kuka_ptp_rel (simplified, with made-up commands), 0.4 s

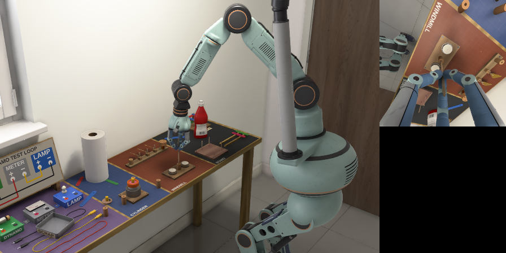R joints -36 30 112 -17 28 50, 359 271 120, 7 1 -100, 100 0 7, 2, tips 0 -9 147, 8 5 147, -8 4 147. Torso joints 219. Camera -777 1593 1021, 57 -70 -42, -77 -63 0

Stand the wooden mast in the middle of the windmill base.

GRIP(32.9)
SET_thumb({thumb_x 0.0, thumb_y -14.8, thumb_z 0.2})
SET_index({index_x 13.0, index_y 7.3, index_z 0.2})
SET_middle({middle_x -13.0, middle_y 8.5, middle_z 0.3})
